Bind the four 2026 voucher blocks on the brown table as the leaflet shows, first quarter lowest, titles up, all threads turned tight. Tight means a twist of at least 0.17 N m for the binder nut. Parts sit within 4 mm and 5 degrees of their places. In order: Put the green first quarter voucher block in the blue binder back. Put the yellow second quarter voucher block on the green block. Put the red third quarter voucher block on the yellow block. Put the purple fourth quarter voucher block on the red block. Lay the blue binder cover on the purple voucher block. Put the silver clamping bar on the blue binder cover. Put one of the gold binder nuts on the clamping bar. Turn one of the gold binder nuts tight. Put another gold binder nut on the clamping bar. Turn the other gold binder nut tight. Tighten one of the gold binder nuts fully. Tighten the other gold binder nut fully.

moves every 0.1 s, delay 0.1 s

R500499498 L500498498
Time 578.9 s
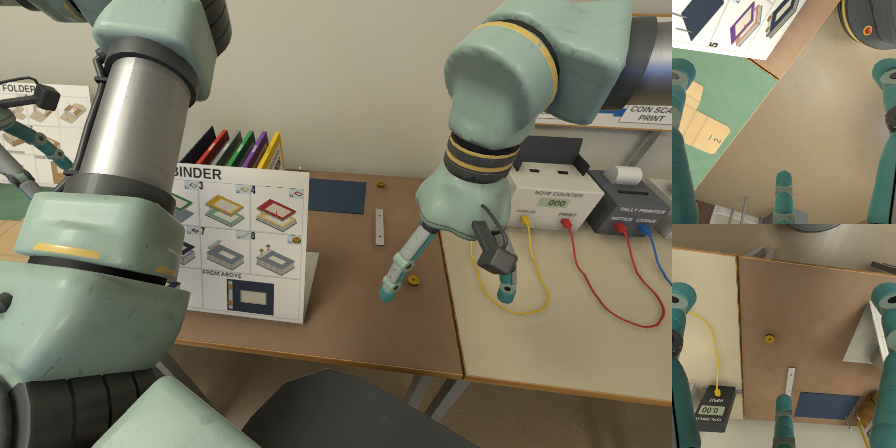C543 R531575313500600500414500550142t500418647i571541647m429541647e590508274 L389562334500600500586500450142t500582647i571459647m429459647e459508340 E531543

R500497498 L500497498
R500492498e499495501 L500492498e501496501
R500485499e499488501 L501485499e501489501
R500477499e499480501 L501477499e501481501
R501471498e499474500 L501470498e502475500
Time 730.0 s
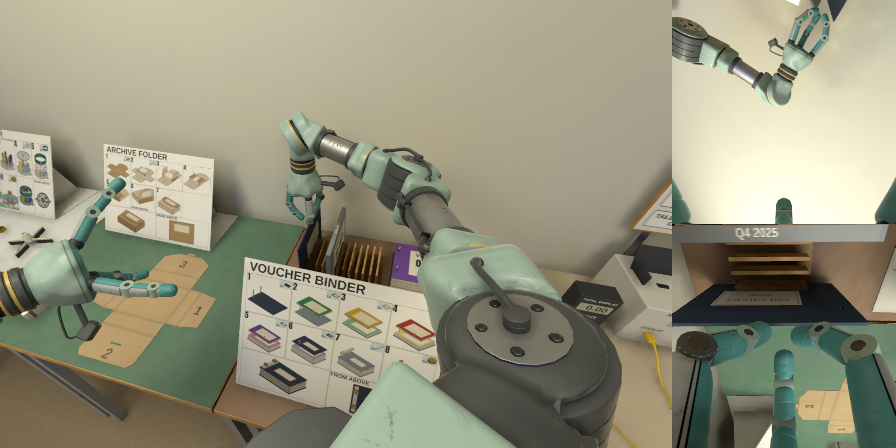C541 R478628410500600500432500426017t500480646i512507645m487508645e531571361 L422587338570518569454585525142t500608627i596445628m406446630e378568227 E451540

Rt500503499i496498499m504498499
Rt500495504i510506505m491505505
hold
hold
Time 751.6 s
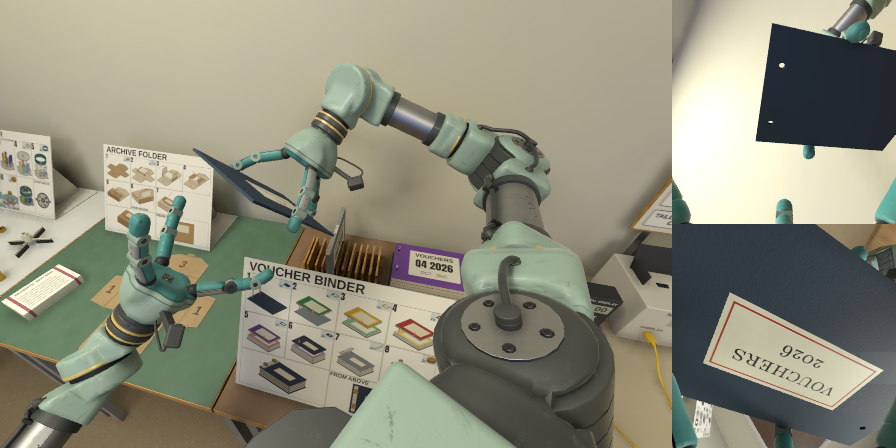C540 R474580354443568454453427450142t500406638i588549635m413549635e569560355 L454566328562442553572569491142t500609627i595445629m405445629e398608229 E451540

R552551536500523487500 L480518501515491546500
R553550534500522487500 L473522506514490545500
R554550531500521486500 L465524511514489545500
R555551530500520486500 L457525515513488544500
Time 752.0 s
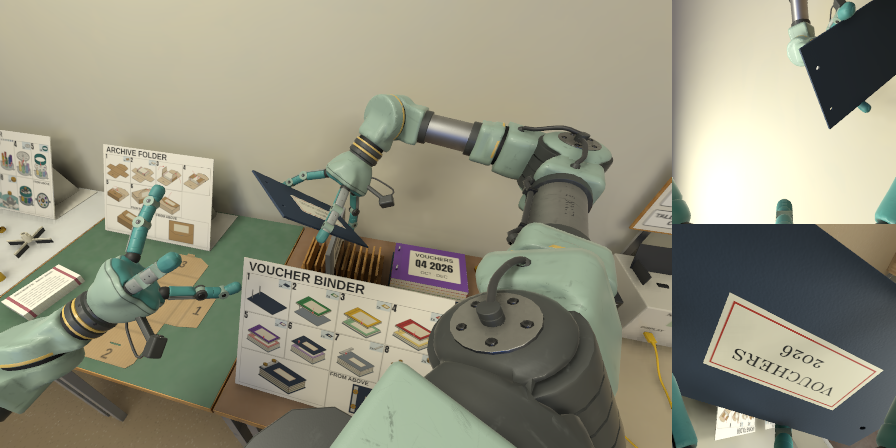C541 R490597367443576469432435466142t500406638i588549635m413549635e583554347 L449573328580470552529595510142t500609627i595445629m405445629e386592228 E451540

R556551528501519485500 L450523518511487543500
R558550527501518485500 L446521519509486540500
R559549525501517484500 L449516518507488534500
R560549524501516484500 L457512514506490527500
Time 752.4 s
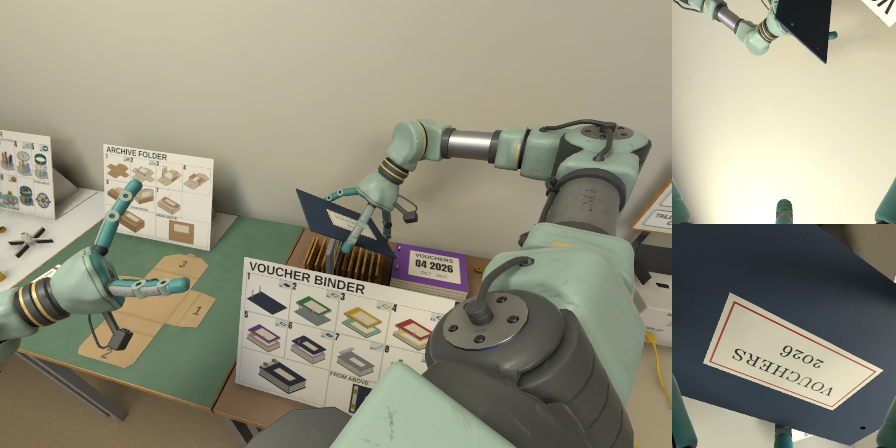C540 R509615378451585481417448483142t500406638i588549635m413549635e589550342 L434582334579502562479595524142t500609627i595445629m405445629e380578227 E451540

R560548522501515484500 L472506509504494517500
R562548521502515484500 L485503503502496509500
R563547519502515483500
R564546518502514483500
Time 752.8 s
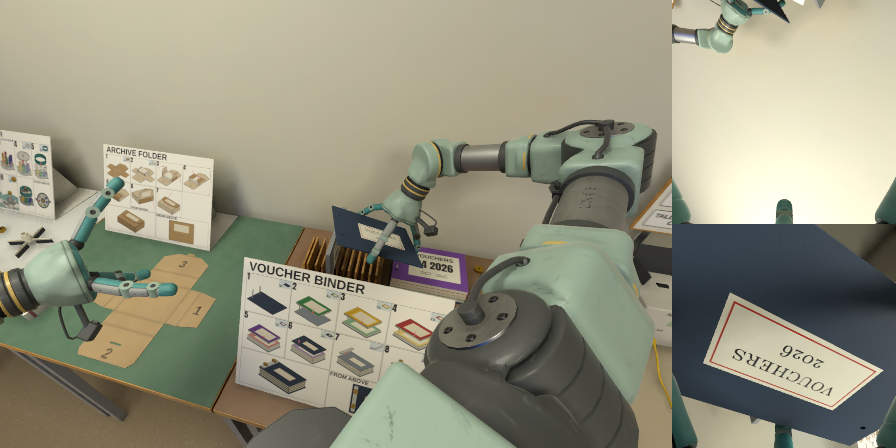C540 R529632387464592489407463499142t500406638i588549635m413549635e590549341 L422586338571517569455585526142t500609627i595445629m405445629e378571227 E451540

R565545517502513482500 L501498498
R565544517503512482500
R564543515503512482500i488498506m512498506
R562540514503511483500
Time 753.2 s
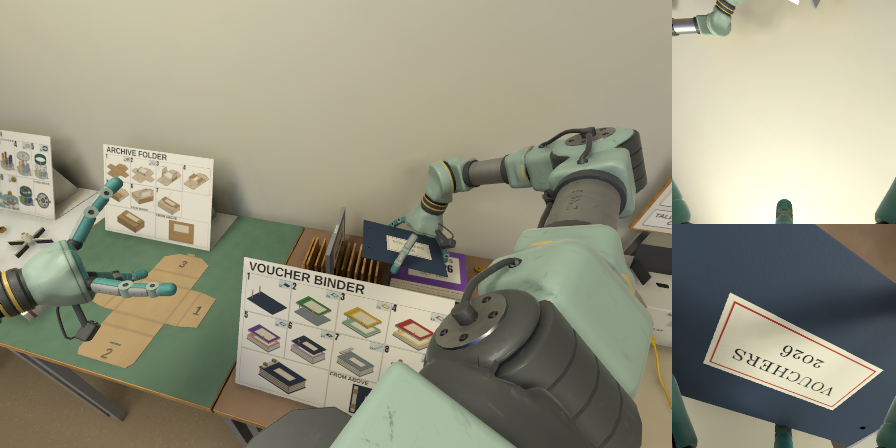C540 R550648393481598495403482513142t500406638i587549635m413549635e589552343 L422586338570518569454585525142t500609627i595445629m405445629e378571227 E451540

R554534511503509485500
R544526509503507488500
R527516504
hold
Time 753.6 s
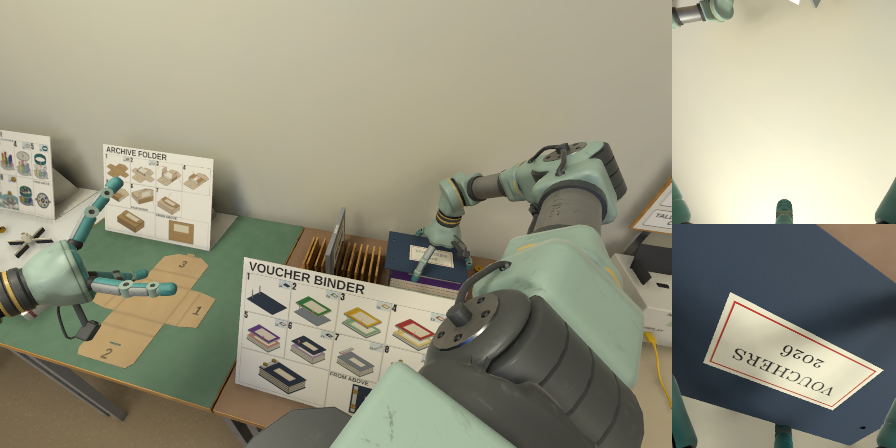C541 R569660398498600499403498523142t500406638i587549635m414549635e586558344 L422586338570518569454585525142t500609627i595445629m405445629e378571227 E451540

hold
R501498499
hold
hold
hold
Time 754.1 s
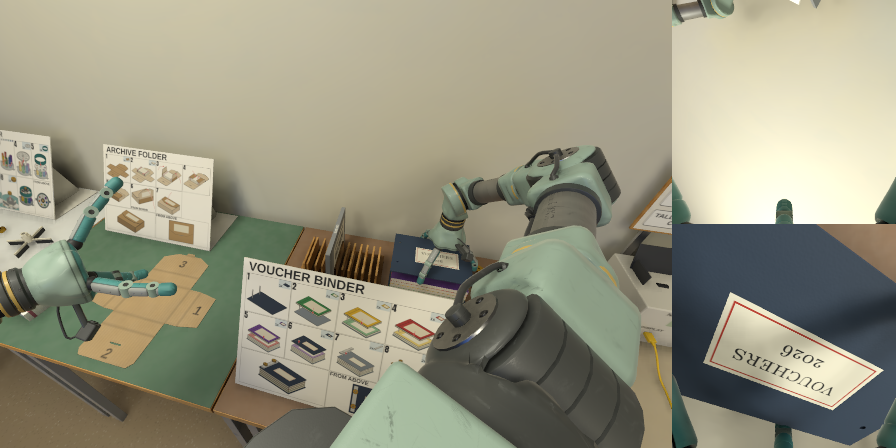C540 R573663399501600500403501525142t500406638i587549635m414549635e586559345 L422586338570517569454585525142t500609627i595445629m405445629e378571227 E451540

hold
R500501497
R500505496500501500500
R501506496
R501504497
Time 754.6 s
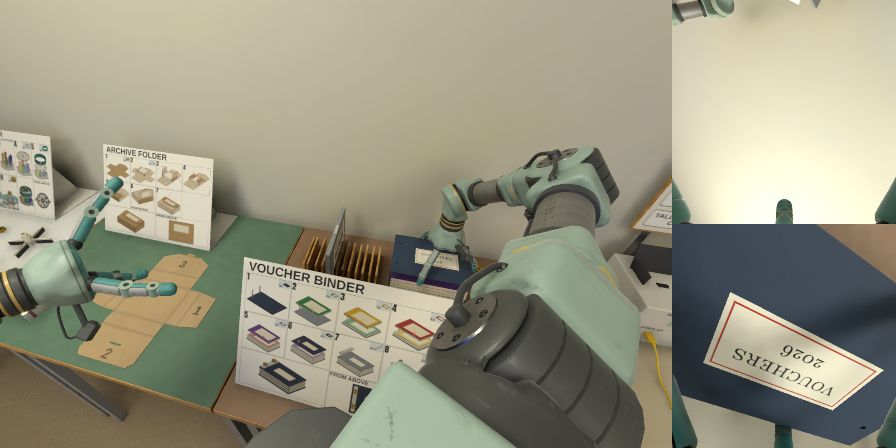C540 R573664399501600500403501525142t500406638i587549635m414549635e586560345 L422586338570517569454585525142t500609627i595445629m405445629e378571227 E451540

R501502498
R500503498
R500503498
R500503498
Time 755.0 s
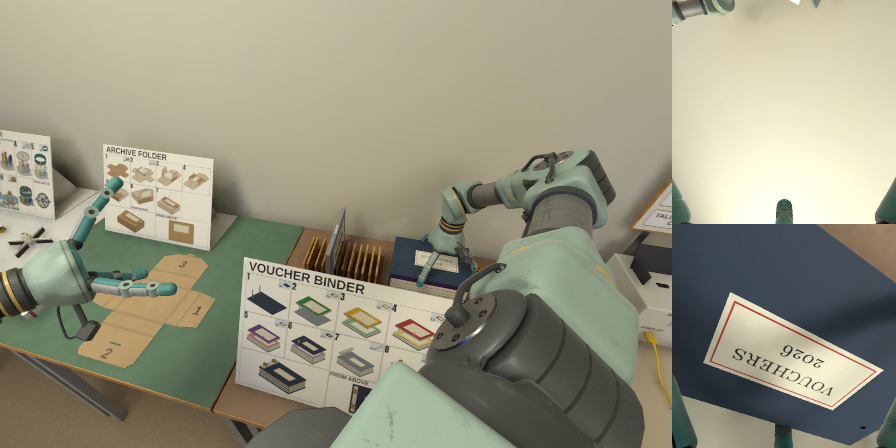C541 R573665399501600500403501526142t500406638i587549635m414549635e585561345 L422586338570517569454585525142t500609627i595445629m405445629e378571227 E451540

hold
R500500498t500505503i492496506m507497505
R500499498
Ri491496505
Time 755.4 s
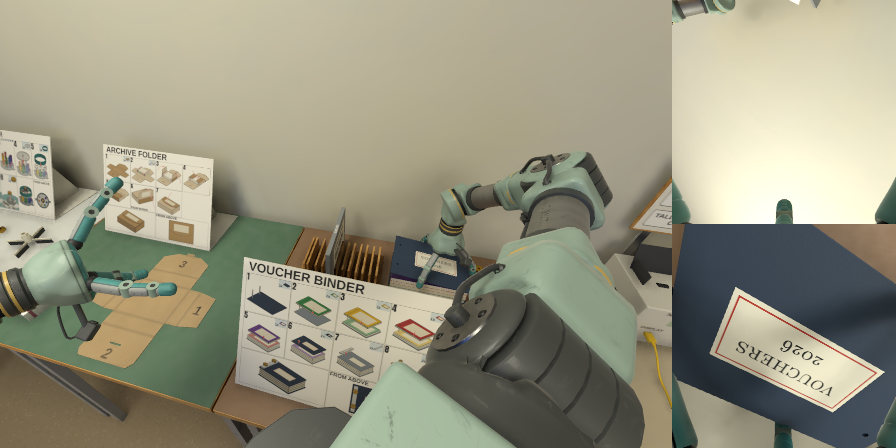C541 R573667398501600500403501526142t500408639i588549635m413548635e585562345 L422586338570517569454585525142t500609627i595445629m405445629e378571227 E451540

Ri491497505
Rm509497505
R500496498i492498505
R500493498
R500489498i491498505m509498504
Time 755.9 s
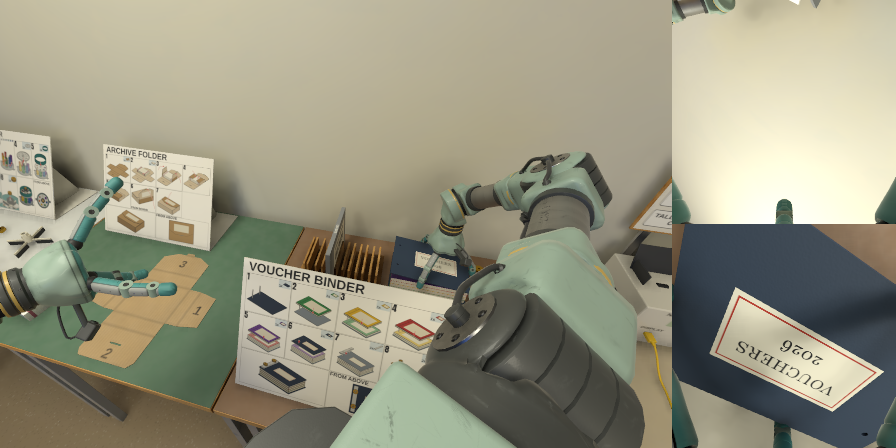C541 R573666398501600500403501526142t500408640i588548635m413548636e585562345 L422586338570517569454585525142t500609627i595445629m405445629e378571227 E451540

R500487499
R500488499t500502501
Rm509498505
hold
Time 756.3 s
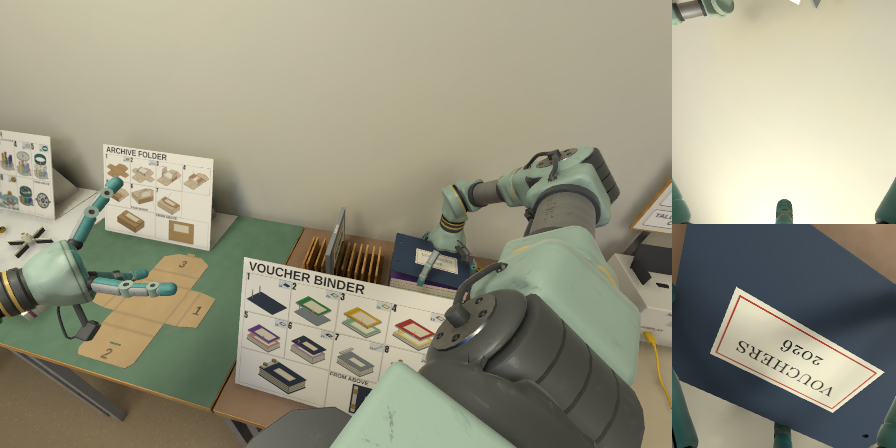C541 R573663398501600500403501526142t500408640i587548635m414548635e586560345 L422586338570517569454585525142t500609627i595445629m405445629e378571227 E451540

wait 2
R500501498
R500504498499500500500
R499507498
R499508498
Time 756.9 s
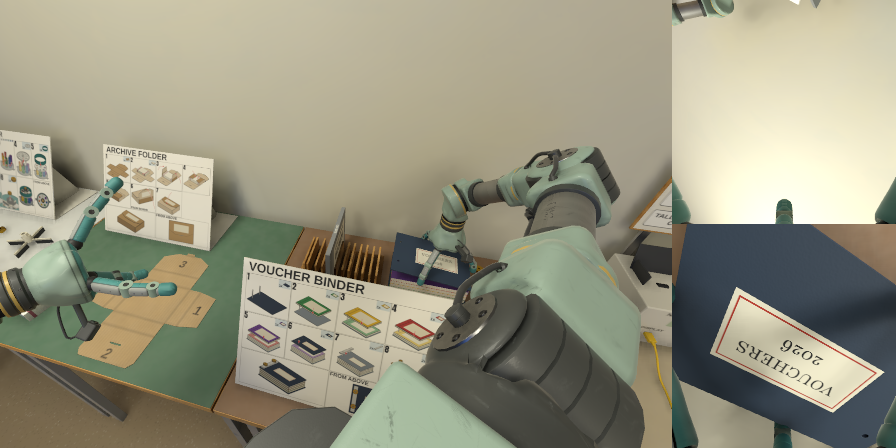C541 R573664398501600500403501526142t500408640i587548635m413548635e586560345 L422586338570517569454585525142t500609627i595445629m405445629e378571227 E451540

Rm510498506
hold
Ri491499505
Rm510498505
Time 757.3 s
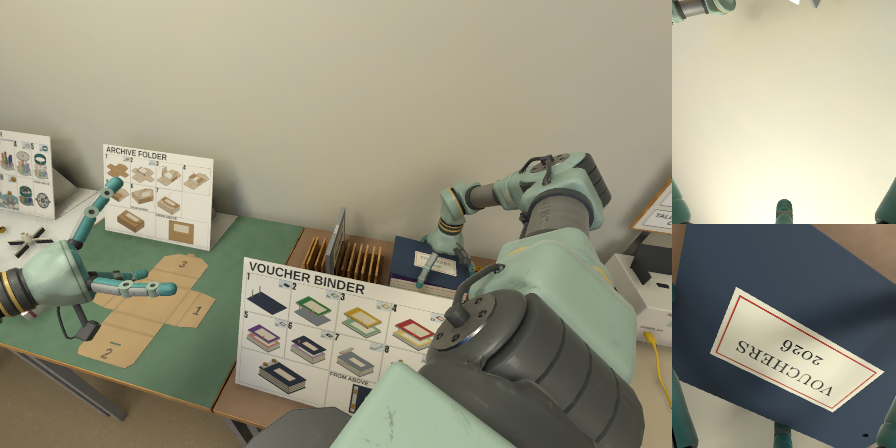C541 R572666398501600499403501526142t500408640i587548635m413548635e585562345 L422586338570518569454585525142t500609627i595445629m405445629e378571227 E451540

hold
hold
R501498498t500501500
R501499498i490498505
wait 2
R500498499500499500500
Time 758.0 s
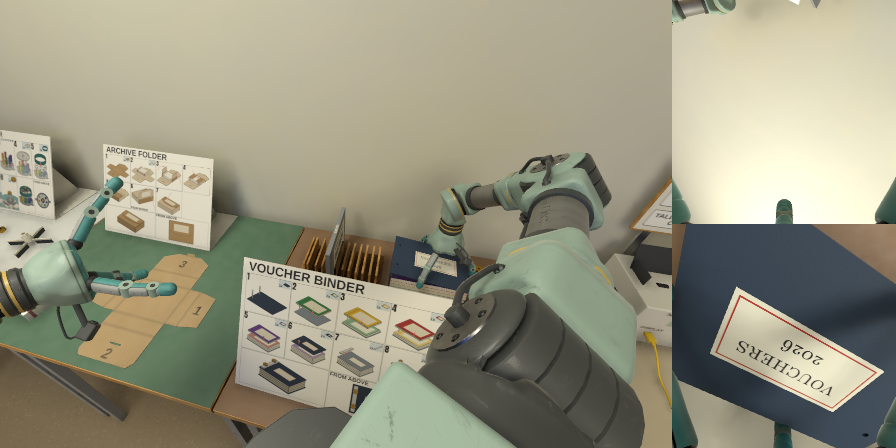C541 R573667398501600499403501526142t500408639i587549635m414548635e585562345 L422586338570517569454585525142t500609627i595445629m405445629e378571227 E451540

hold
R500498499
R500499498500500499500m510499506
hold
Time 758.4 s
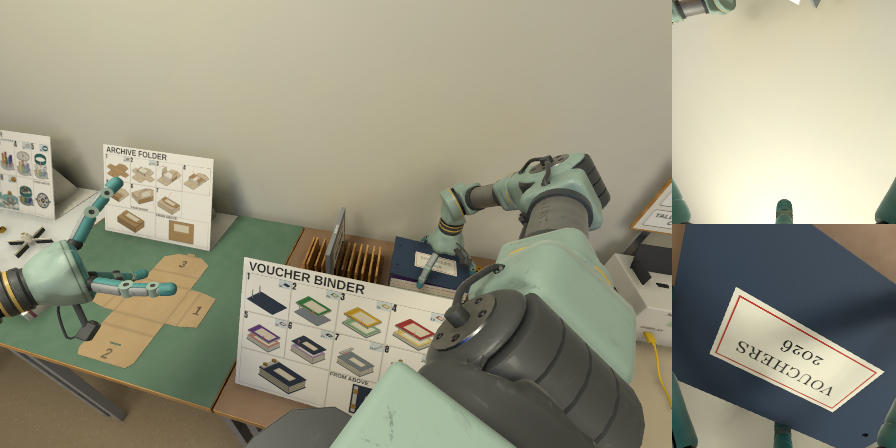C541 R573667398501600499403501525142t500408639i587549635m414548635e584562345 L422586338570517569454585525142t500609627i595445629m405445629e378571227 E451540

hold
R500499498500500499500
R500499498500500499500
hold
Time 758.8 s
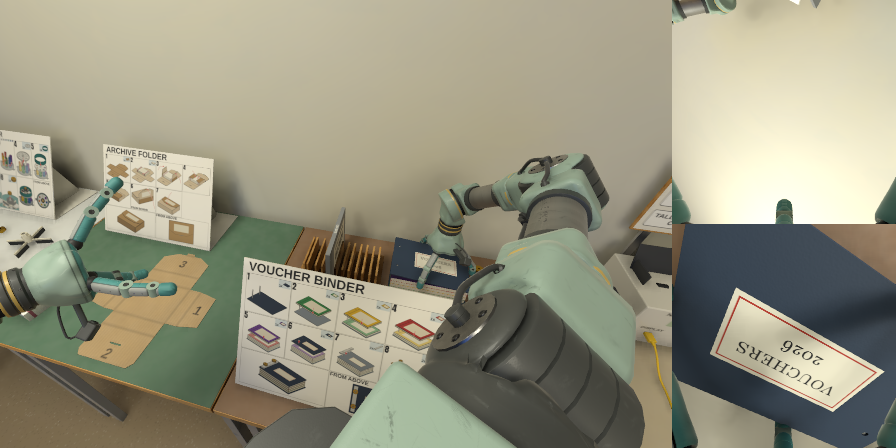C541 R573667398503600499403503525142t500408639i587548635m413549636e584563345 L422586338570517569454585525142t500609627i595445629m405445629e378571227 E451540

R500499498500500499500
R500499498500500499500
hold
hold
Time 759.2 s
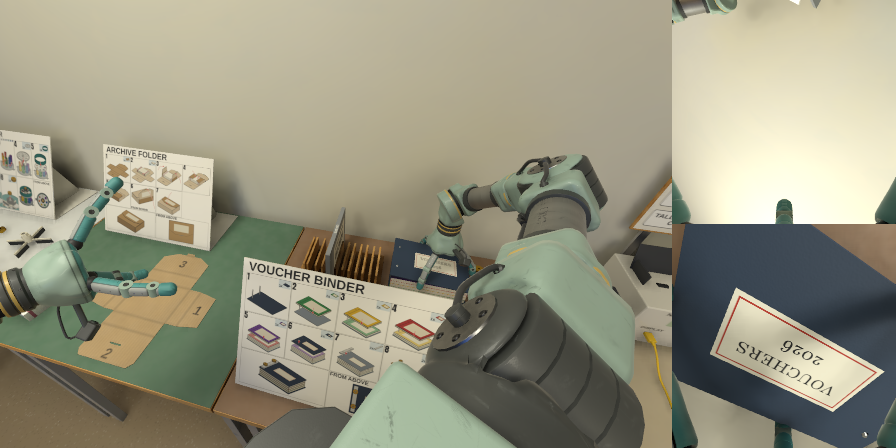C541 R573667398504600499403504525142t500408639i587549635m413549636e584563346 L422586338570517569454585525142t500609627i595445629m405445629e378571227 E451540

R500498499m511497506
hold
R500498499500500500500
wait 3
R500498498500500500500
R500498498500500499500
R500499498499500498500
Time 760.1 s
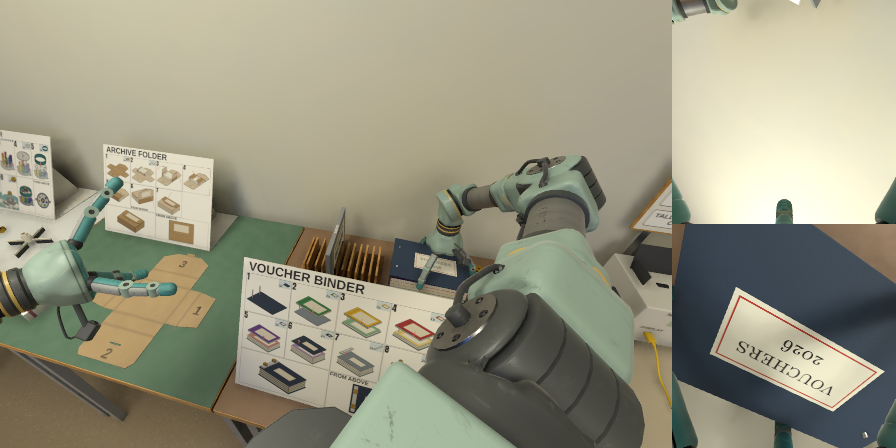C541 R573667398504600498403505525142t500408639i587549635m414549636e584563346 L422586338570517569454585525142t500609627i595445629m405445629e378571227 E451540

hold
R500500498499500498500
R501500499500500497500
R501500498500500497500
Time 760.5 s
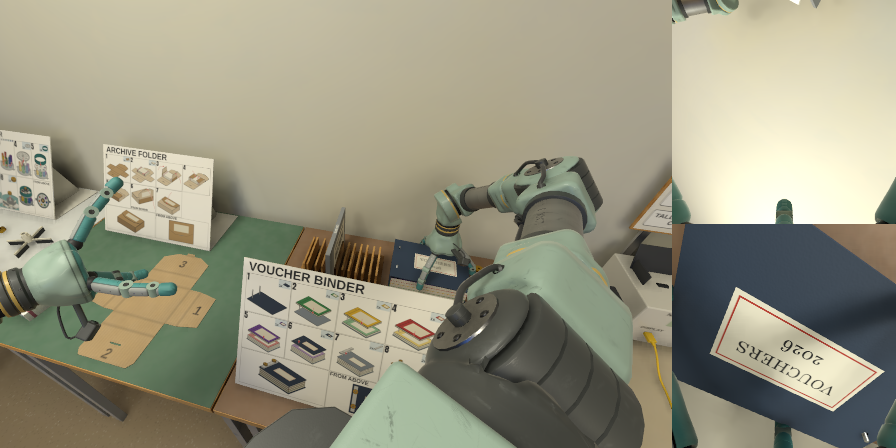C541 R573668398506600497403507525142t500408639i587549635m414549636e583564346 L422586338570517569454585525142t500609627i595445629m405445629e378571227 E451540

R501500498500500497500m510498505
hold
R500499498499500498500
Rt499501501i489499506
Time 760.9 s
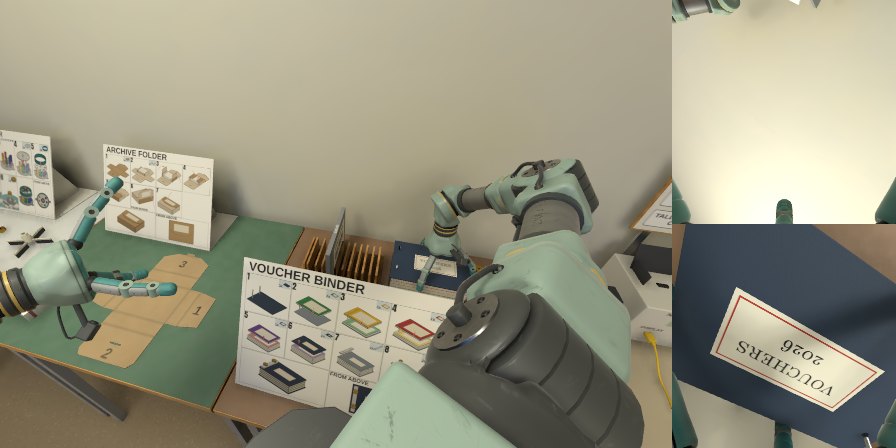C541 R573668398510599497404510525142t500408639i587549635m414549636e583565346 L422586338570517569454585525142t500609627i595445629m405445629e378571227 E451540

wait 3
Rt499500500m511498506
Rt499500500
R500499499i495499503m505499503
Ri500500501m500500501
Rt500499499i501501499m499501499
Rt500497497i502502498m498501498
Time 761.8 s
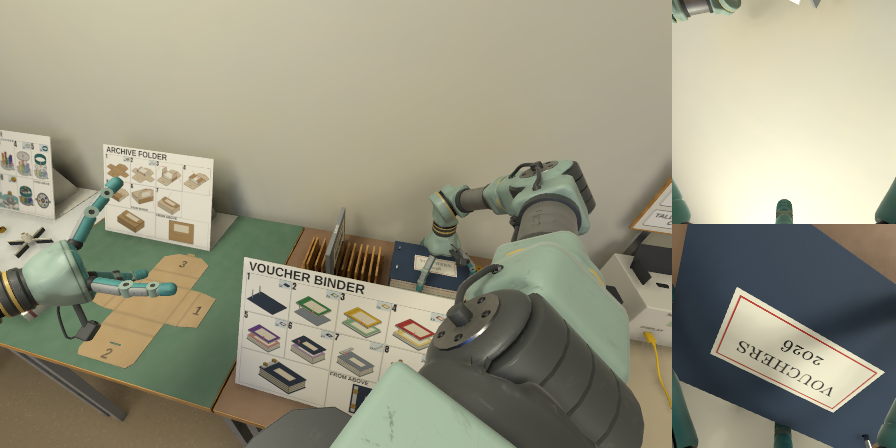C540 R573669398511599496404512525142t500408640i589550634m412549635e582566347 L422586338570517569454585525142t500609627i595445629m405445629e378571227 E451540

Rt500497498i501501499
Rm499501499
R500490498
R500477498501500501500
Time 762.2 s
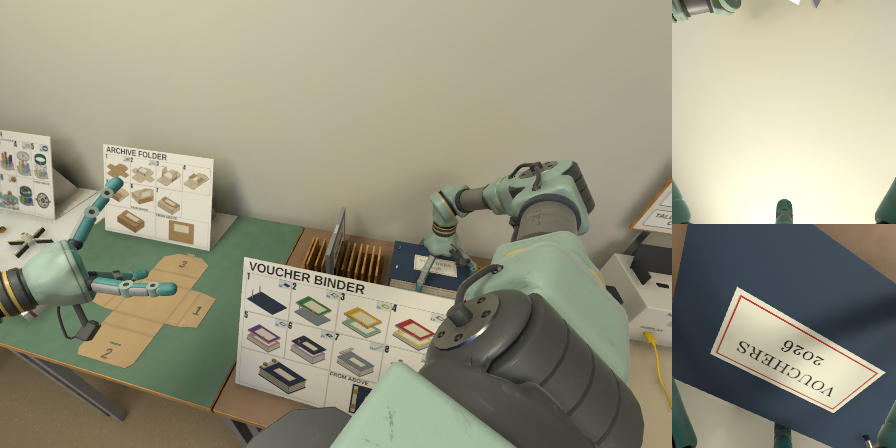C541 R573669398511599496404512525142t500405637i590551633m411550633e582566347 L422586338570517569454585525142t500609627i595445629m405445629e378571227 E451540

R499458498501500502500
R499442498502500506500t500496498i497499502m501500501
R498436498503500508500t500496497i497499501m502500501
R499440498503500508500t500496497i498500501
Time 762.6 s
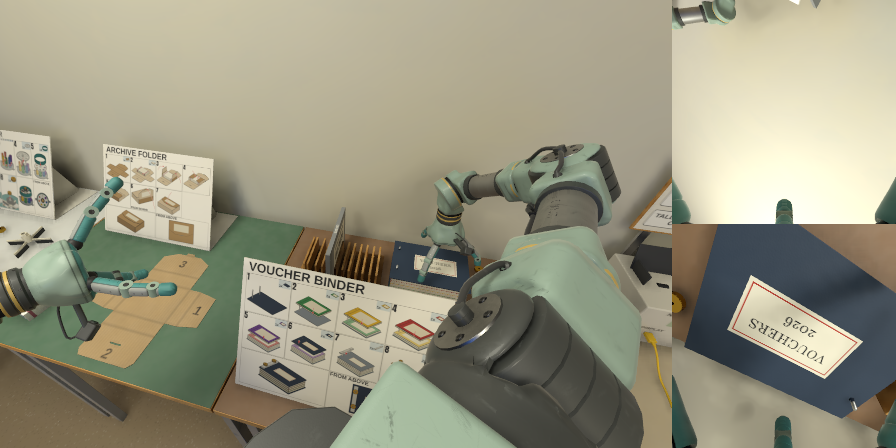C541 R573656398508600498403508525142t500403637i589550634m411550633e586558345 L422586338570517569454585525142t500609627i595445629m405445629e378571226 E451540

R499455498502500507500e514477488
R499473499
Rt500499499
hold
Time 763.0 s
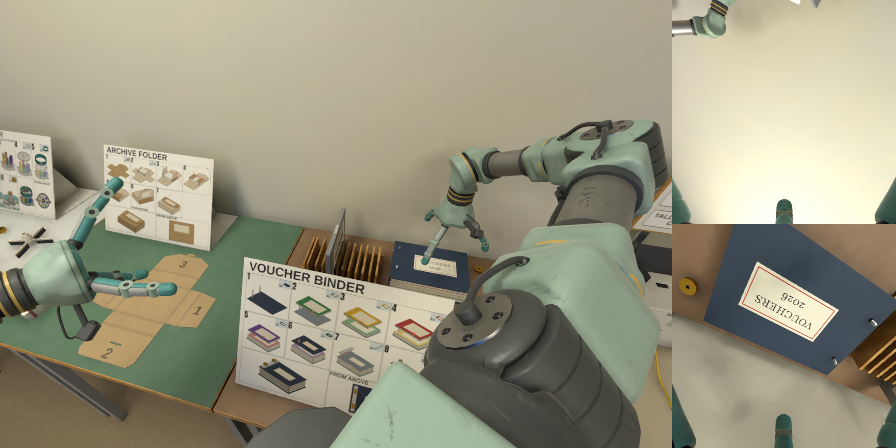C540 R572642399500600500403500525142t500400634i588551634m412550634e591548340 L422586339570517569454585525142t500609627i595445629m405445629e378571227 E451540

hold
R500498498
hold
Lt500497503i498501502m503501503
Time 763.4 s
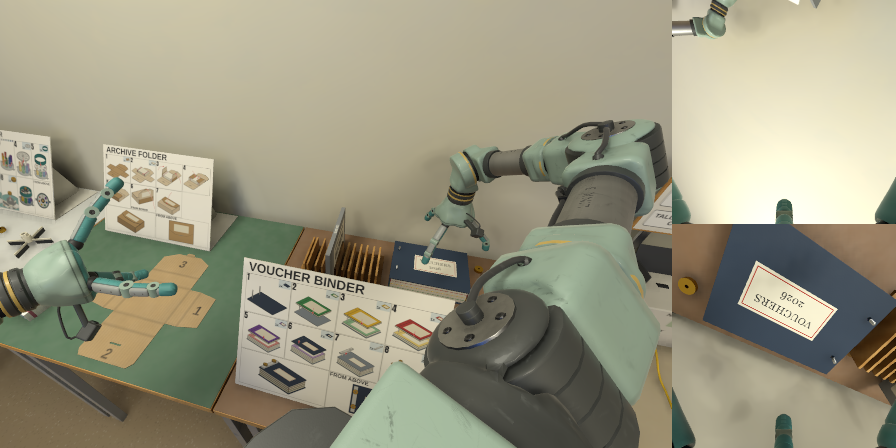C541 R572642398500600500403500525142t500399634i588551634m412550634e592548340 L422587338570518569454585525142t500609627i595445629m405445629e378571227 E451540

Lt500488510i490506509m511506509
Lt500479516i481511515m519511515
Lt500477516i479512515m521512515
Li484509510
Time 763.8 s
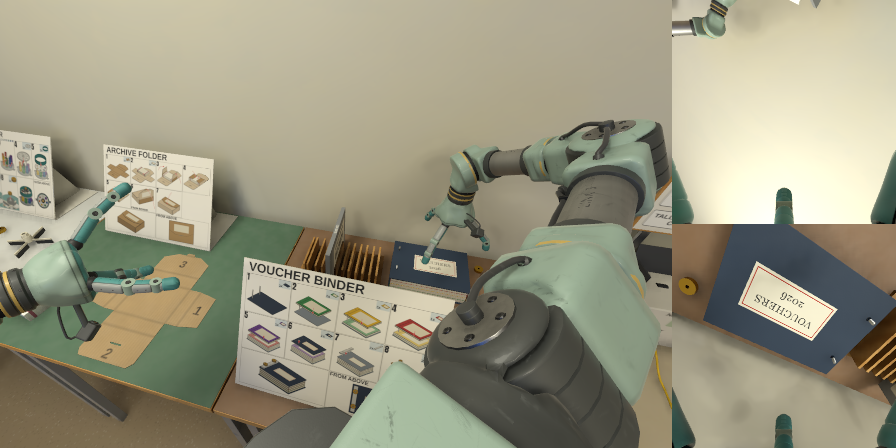C540 R572642398500600500403500525142t500399634i588551634m412550634e592548340 L422586338570517569454585525142t500594639i583452639m417452639e378571227 E451540

Lm509505505
hold
hold
R500488498 Lt500496500i496503500m504502500
R500476498 Lt500488500i489506500m511506500
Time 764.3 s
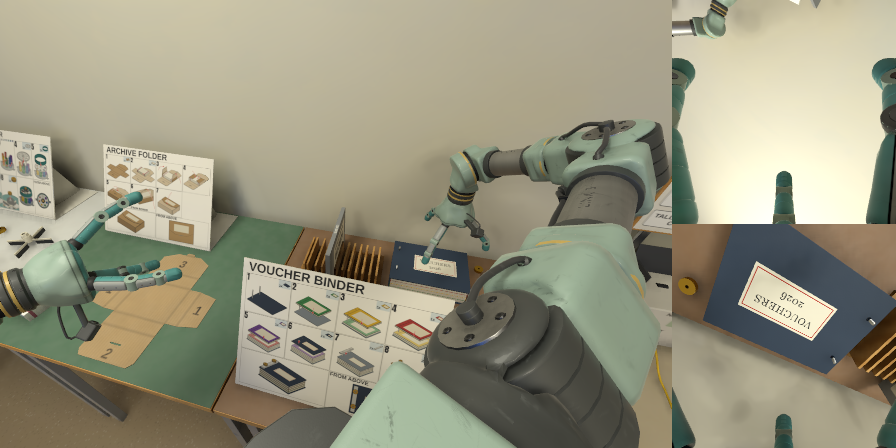C540 R572642398500600500403500525142t500399634i588551634m412550634e592548340 L422586338570517569454585525142t500582647i571459646m429459646e378571227 E451540

R500460498 Li489506500m511506500
R500450498 Lt500491500i490506500m510506500
R500443498 Lt500494500i490506500m510506500
R500442498 Lt500494500i490506500m510506500
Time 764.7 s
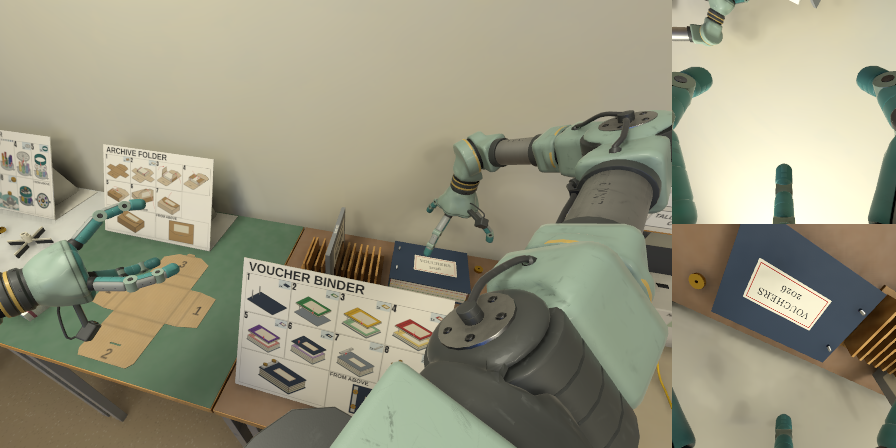C541 R572632398500600500403500525142t500399634i588551634m412550634e594543337 L422586338570517569454585525122t500570647i559466647m440466647e378571227 E451540

R500448498 Lt500494500i490506500m510506500
R500457498 Lt500493499i490506500m510506500
R500473498 Lt500493499i490506500m510506500
Lt500492500i490506499m510506499
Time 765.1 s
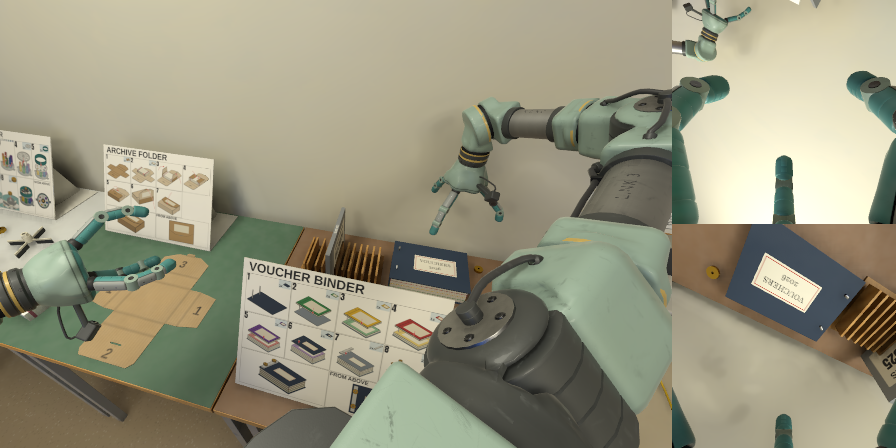C540 R572615398500600500403500525142t500399634i588551634m412550634e596536334 L422586339570517569454585525099t500562647i548473647m452472647e378571227 E451540

Lt500491500i490506495m510506495
Lt500491500i490506491m510506491
R500498498 Lt500491500i488507487m512507487
R500498498 Lt500489495i490505490m510506490
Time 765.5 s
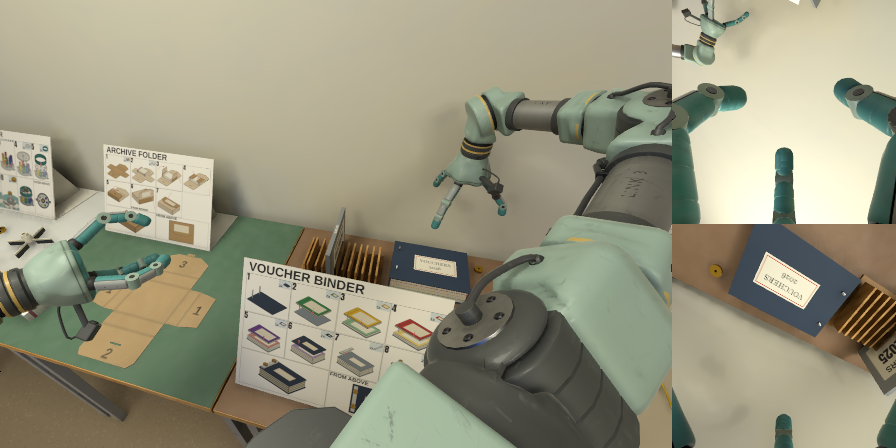C540 R572612398500600500403500525142t500399634i588551634m412550634e596535334 L422586339570517569454585525072t500551647i535480642m465480642e378571227 E451540

Lt500488492i496502494m504502494
Lt500488489i497501498m503501498
Lt500488490i499501500
Lt500491498i495503498m505503498 B499500497
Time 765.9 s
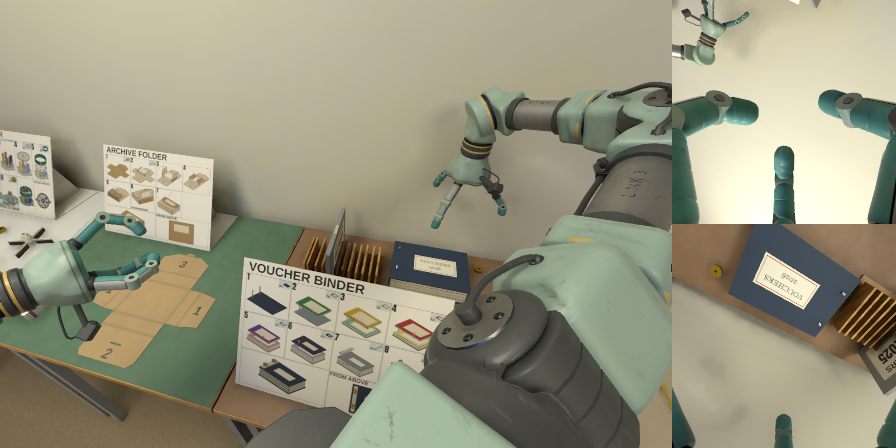C540 R572612398500600500403500525142t500399634i588551634m412550634e596535334 L422586338570517569454585525049t500537639i526485632m474485632e378571227 E451540

Lt500505504i500501500m500501500 B498500491
Lt500503502 B495500481
Lt500499496m498499501 B493499472
Lt500494495i501499501 B490499462
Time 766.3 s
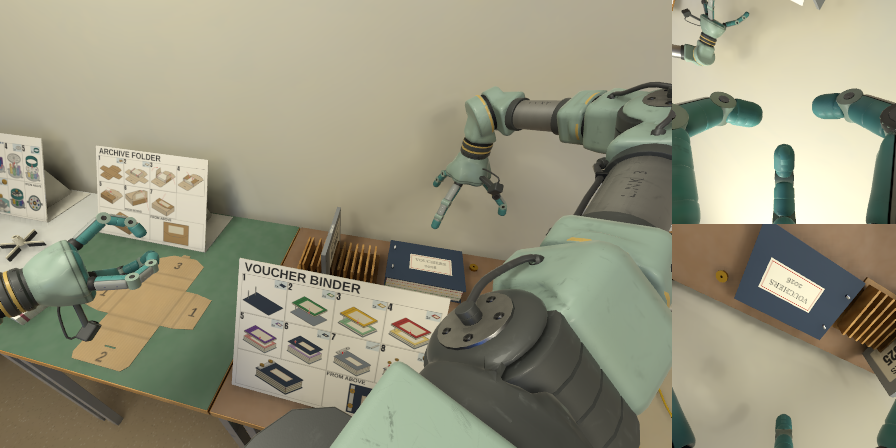C541 R572612398500600500403500525142t500399634i588551634m412550634e597535333 L422587338570517569454585525044t500535638i524486632m476486632e378571226 E451540

Lt500494496i493503497m507504497 B488499454
Lt500502500i500499500m500500501 B486499446
Lt500500499m499499501 B484499439
Li503498502 B483499432
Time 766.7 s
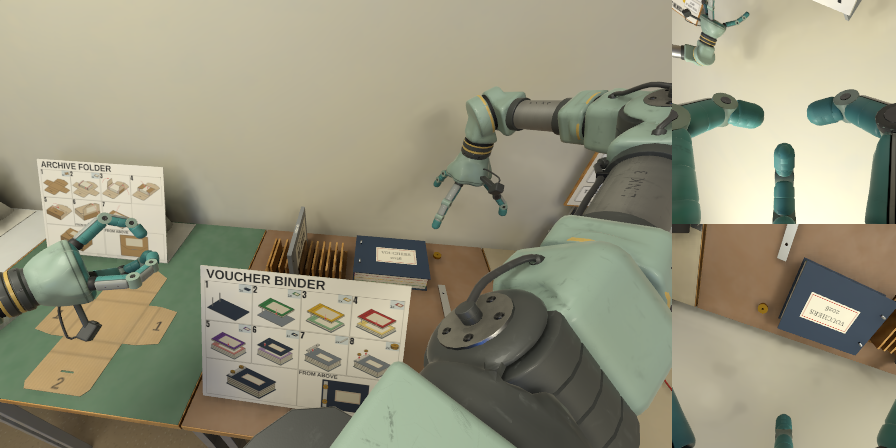C541 R572612398500600500403500525142t500399634i588551634m412550634e596535333 L422586338570518569454585525037t500529633i522487631m478488631e378571226 E451540

B481500427
Lt500499500 B480500422
B479499418
B479499415
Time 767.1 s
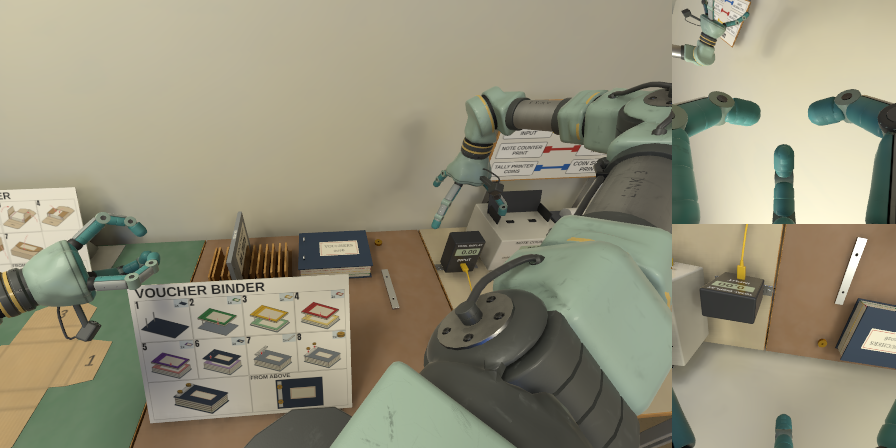C541 R572612398500600500403500525142t500399634i588551634m412550634e596535333 L422587338570518569454585525042t500529632i525485633m475486633e378571226 E451540

B478499414
B477500413
B477499414
B478500415
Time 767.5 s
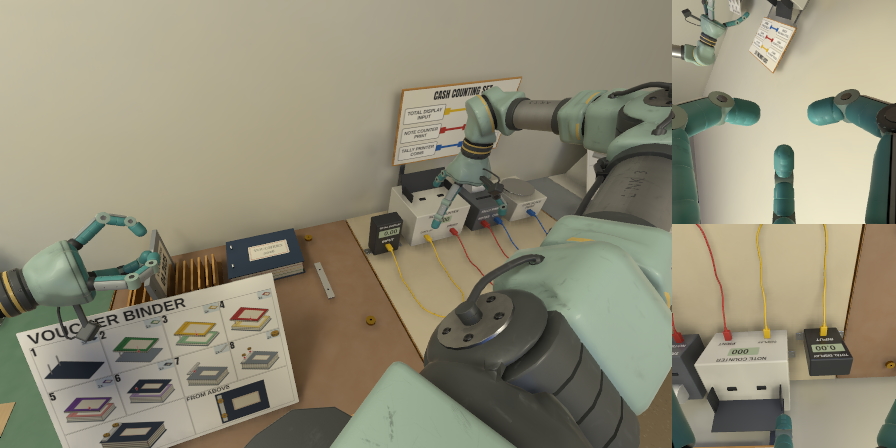C541 R572612398500600500403500525142t500399634i588551634m412550634e596535333 L422586338570518569454585525042t500529633i525485633m475486633e378571226 E451540

B479499418
B480500421
B481499426
B483499432
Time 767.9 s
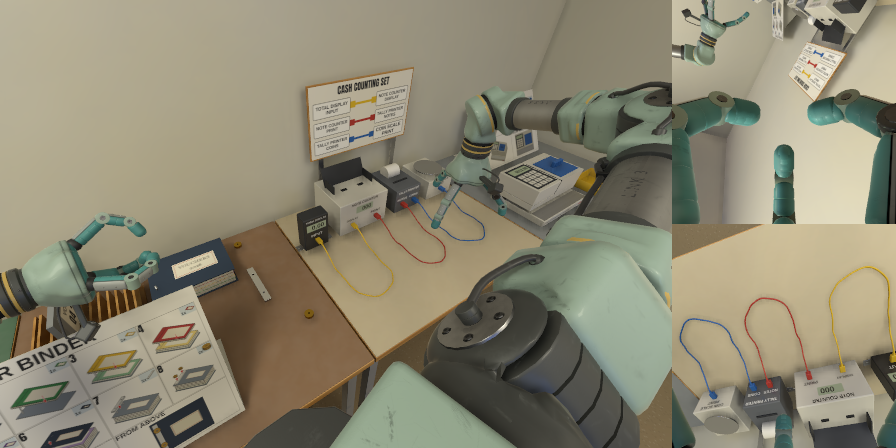C540 R572612398500600500403500525142t500399634i588551634m412550634e595535334 L422586338570517569454585525042t500529633i525485633m475486633e377571227 E451540

B484499438
B486500445
B488500452
B490499461
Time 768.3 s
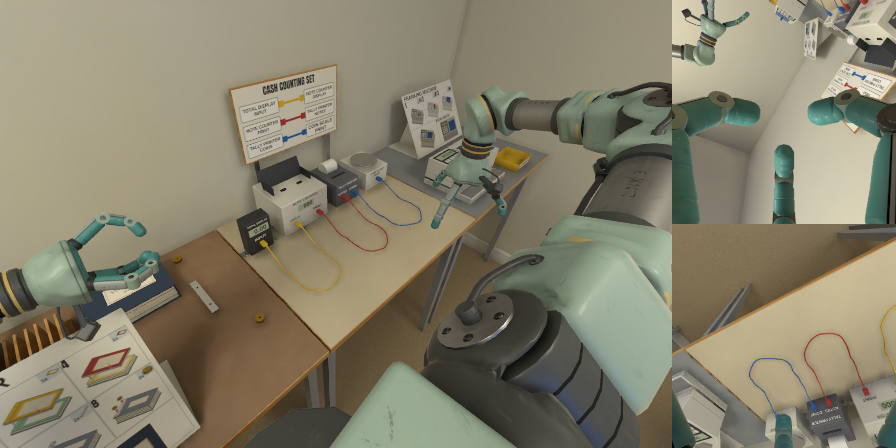C541 R572612398500600500403500525142t500399634i588551634m412550634e595535333 L422586338570518569454585525042t500529633i525485633m475486633e377571227 E451540

B492499470
B495499480
B497500489
B500500494
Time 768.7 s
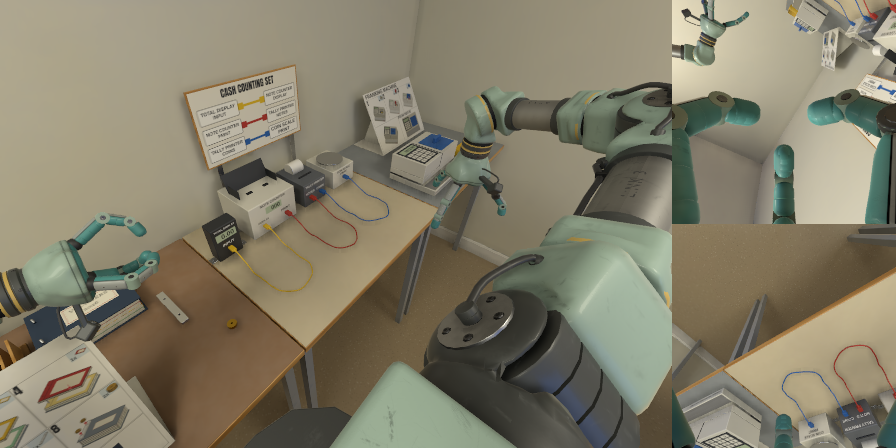C540 R572612399500600500403500525142t500399634i588551634m412550634e595535334 L422586339570518569454585525042t500529633i525485633m475486633e377571227 E451540

B502500492
B505500484
B507500474
B509499464
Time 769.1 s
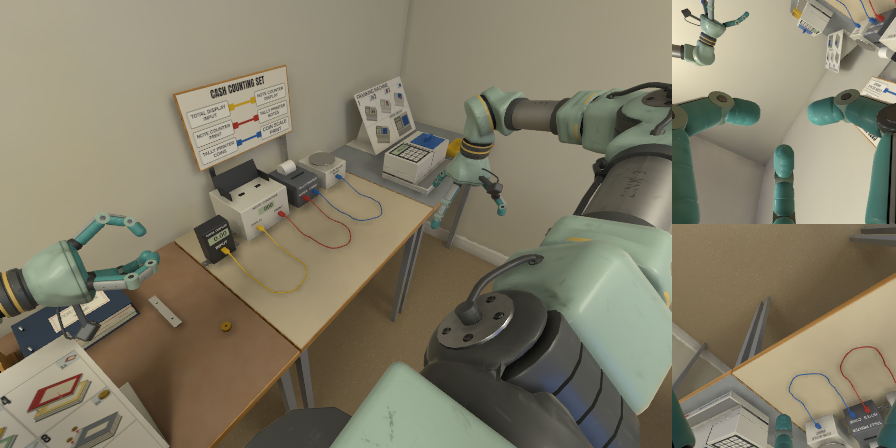C540 R572612399500600500403500525142t500399634i588551634m412550634e596535334 L422587339570517569454585525042t500529633i525485633m475486633e378571227 E451540

B511499455
B514499447
B516498440
L499499498 B517498434
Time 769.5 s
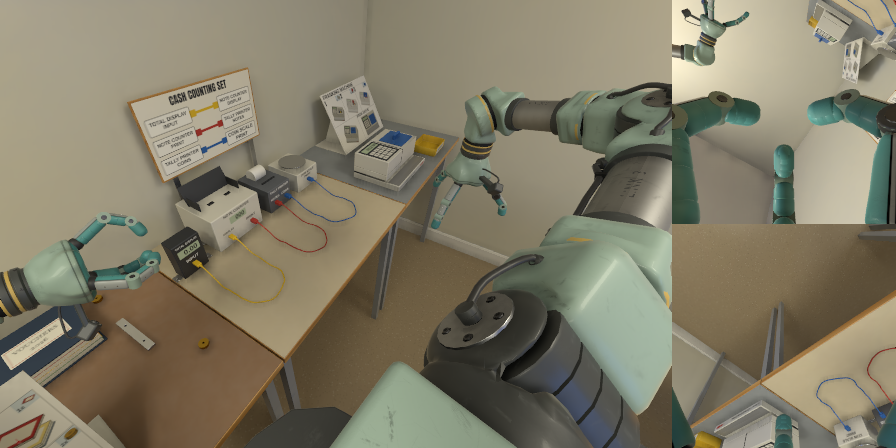C540 R572612399500600500403500525142t500399634i588551634m412550634e595535334 L422586339570518569454585525042t500529633i525485633m475486633e378571227 E451540

B518498428
B520498423
B521497418
B522497416
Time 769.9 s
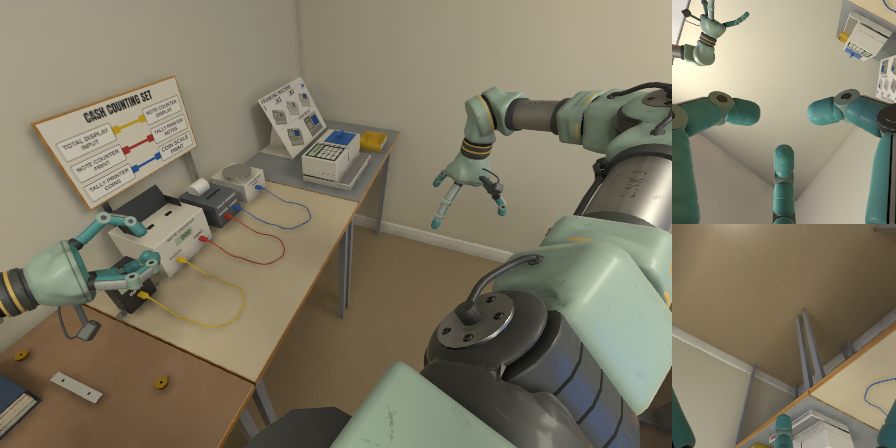C540 R572612399500600500403500525142t500399634i588551634m412550634e596535334 L422587339570517569454585525042t500529633i525485633m475486633e378571227 E451540

B522497414
B522497413
B522497413
B522498415
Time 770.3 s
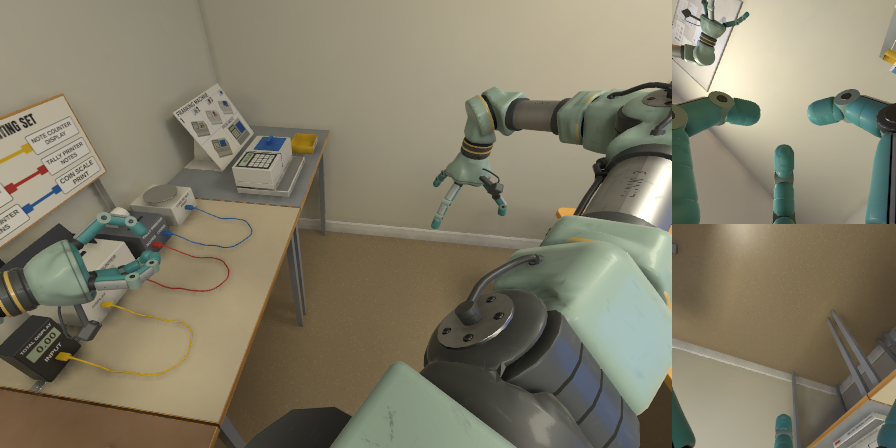C541 R572612398500600500403500525142t500399634i588551634m412550634e596535334 L422587339570517569454585525042t500529633i525485633m475486633e378571227 E451540

B521498418
B520498421
B519497425
B518498430
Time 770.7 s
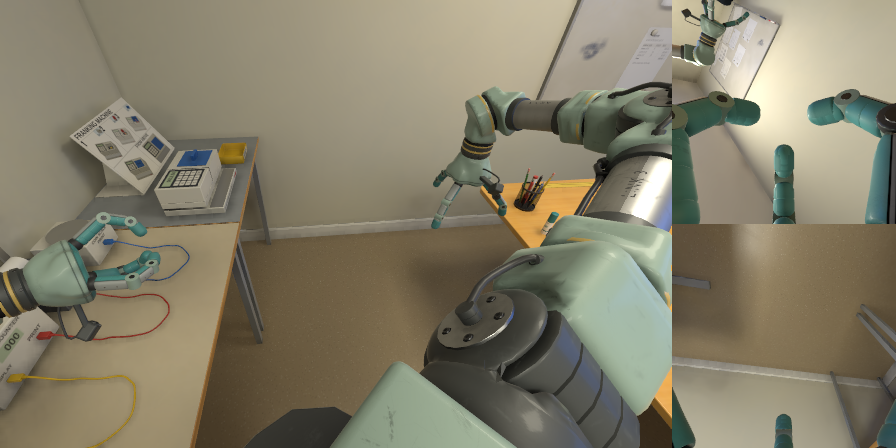C540 R572612398500600500403500525142t500399634i588551634m412550634e596535333 L422587338570517569454585525042t500529633i525485633m475486633e378571227 E451540

B517498437
B515499444
B512499452
B510499460
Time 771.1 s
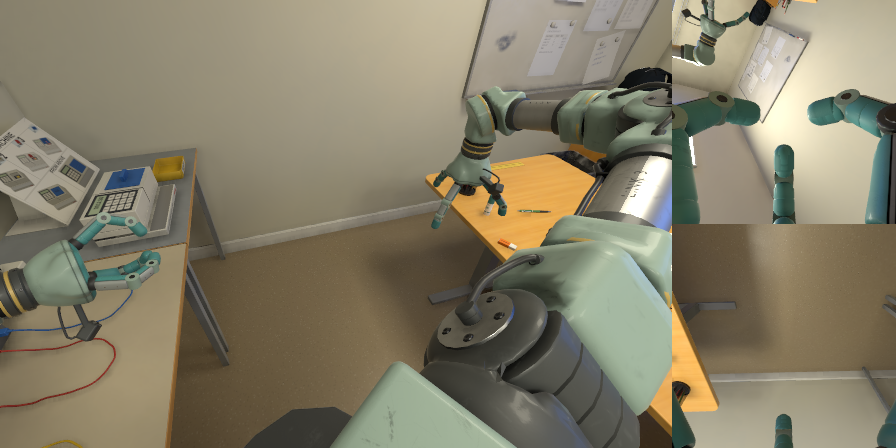C541 R572612398500600500403500525142t500399634i588551634m412550634e596535333 L422587338570518569454585525042t500529633i525485633m475486633e378571226 E451540

B508499469
R501498498 B506500478
B503500488
hold
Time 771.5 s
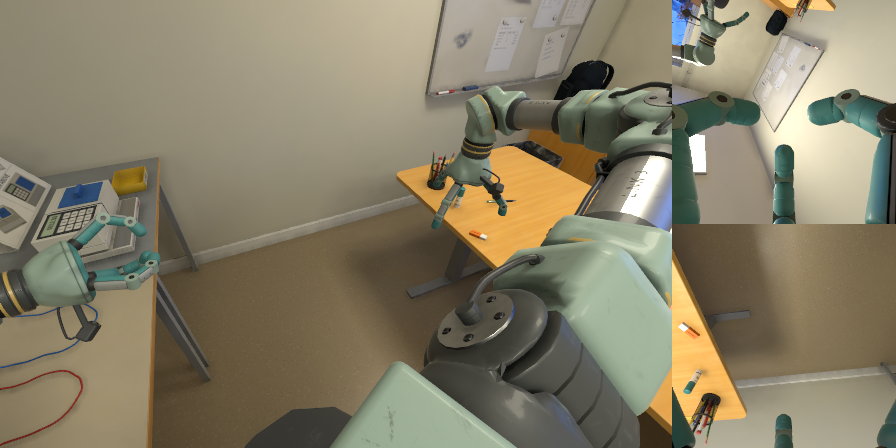C541 R572612398500600500403500525142t500399634i588551634m412550634e596535333 L422586338570518569454585525042t500529633i525485633m475486633e378571226 E451540

hold
hold
hold
hold
